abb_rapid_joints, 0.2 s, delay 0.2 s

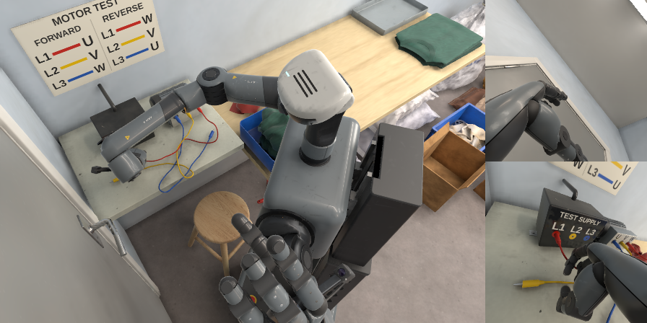R joints 79 23 -75 68 -132 102 -44, 615 -20 32, 21 5 -98, 28 -96 1, 8, tips 17 29 108, 25 64 109, 6 44 75, -13 40 66. L joints -31 39 117 140 -84 8 -117, 92 334 682, 72 -38 58, 36 -52 -78, 96, tips 17 13 122, 29 -106 123, 6 -107 125, -18 -107 121. Torso joints 656. Base. Camera 61 448 986, 18 -53 -83, -95 -31 -1
T_ROB_R: MoveAbsJ [79.3,23.4,-74.8,68.2,-131.7,101.9,-44.4], vmax, fine, tool0;
T_ROB_R: g_MoveTo 8.3;
T_ROB_R: Set_thumb [17.3,28.9,107.6];
T_ROB_R: Set_index [25.5,63.8,108.9];
T_ROB_R: Set_middle [5.6,43.5,74.5];
T_ROB_R: Set_ring [-13.1,39.9,66.4];
T_ROB_L: MoveAbsJ [-31.4,39.5,117.3,139.9,-83.6,8.3,-116.6], vmax, fine, tool0;
T_ROB_L: g_MoveTo 96.0;
T_ROB_L: Set_thumb [16.9,12.6,122.0];
T_ROB_L: Set_index [29.1,-106.0,123.5];
T_ROB_L: Set_middle [5.6,-106.9,124.6];
T_ROB_L: Set_ring [-18.0,-107.0,121.0];
Set_torso [655.6];
Set_base [0.0,0.0,0.0];

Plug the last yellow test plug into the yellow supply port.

T_ROB_R: MoveAbsJ [79.6,23.0,-75.9,65.9,-133.1,95.2,-51.9], vmax, fine, tool0;
T_ROB_R: g_MoveTo 8.2;
T_ROB_R: Set_thumb [17.3,29.1,107.9];
T_ROB_R: Set_index [25.3,63.6,108.6];
T_ROB_R: Set_middle [5.6,44.2,74.0];
T_ROB_R: Set_ring [-13.3,40.1,66.2];
T_ROB_L: MoveAbsJ [-30.9,39.7,117.0,139.8,-83.3,8.7,-117.3], vmax, fine, tool0;
T_ROB_L: Set_thumb [16.8,12.6,122.0];
T_ROB_L: Set_index [29.1,-105.9,123.5];
